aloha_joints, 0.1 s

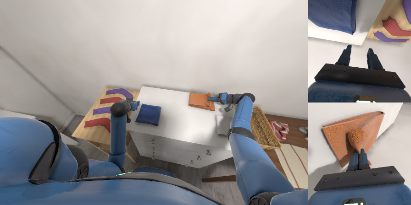R joints 25 48 44 53 -91 -25, 713 -316 431, 35 72 -60, -18 68 71, 8. L joints 5 -2 139 3 -89 -3, 512 238 500, 75 0 -67, -1 100 0, 48. Torso joints 703. Base. Head 11 52. Camera 104 15 1059, 61 12 -78, 20 -98 0
[0.082, -0.035, 2.432, 0.059, -1.557, -0.050, 0.52, 0.441, 0.840, 0.769, 0.933, -1.582, -0.442, 0.08, 0.703, 0.000, 0.000, 0.000, 0.200, 0.900]

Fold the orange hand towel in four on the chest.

[0.082, -0.035, 2.433, 0.059, -1.557, -0.050, 0.52, 0.443, 0.833, 0.780, 0.935, -1.589, -0.439, 0.05, 0.703, 0.000, 0.000, 0.000, 0.201, 0.900]
